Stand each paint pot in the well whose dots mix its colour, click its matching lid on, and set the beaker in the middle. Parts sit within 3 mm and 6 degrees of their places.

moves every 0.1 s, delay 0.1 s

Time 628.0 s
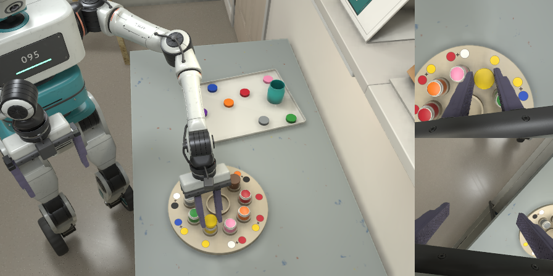C551 R411702385500600500579500561128e337646377 L503760385511594468406500467038e480678478

L500509500
L500508500
L500505500500500500510
L500503500500500500507
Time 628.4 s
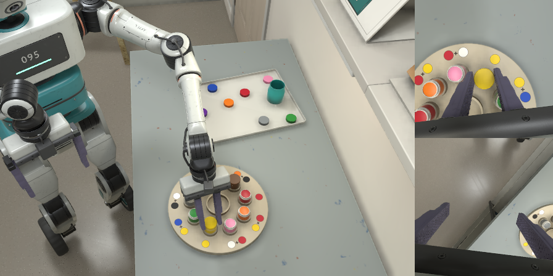C551 R411702385500600500579500561128e337646377 L503763385511594468406500467038e479680478

hold
hold
hold
hold
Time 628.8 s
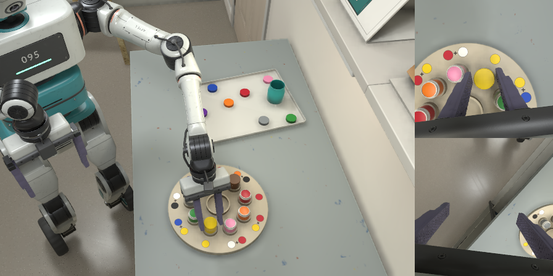C551 R411702385500600500579500561128e337646377 L503764385511594468406500467045e479681478

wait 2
L501495499
L501492498
L501492497
L501494497
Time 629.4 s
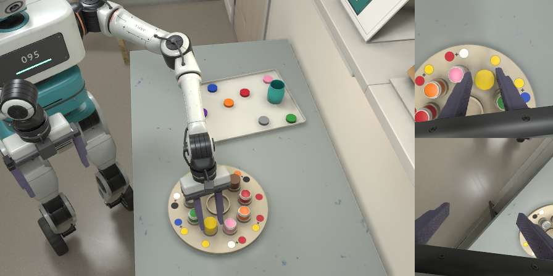C551 R411702385500600500579500561128e337646377 L503761384511594468406500467045e479680477

L501496498
L500498499
hold
L500500500500500500468
L500500500
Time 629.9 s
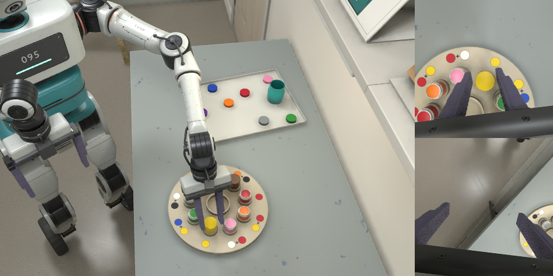C551 R411702385500600500579500561128e337646377 L503760384511594468406500467045e479679477

hold
hold
hold
hold
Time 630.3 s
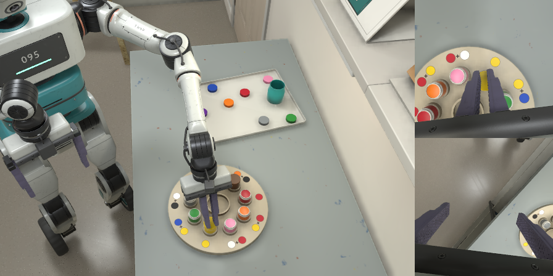C551 R411702385500600500579500561128e337646377 L503760384511594468406500467013e479679477

hold
L500503500
L500505500
L500508501
L500510501
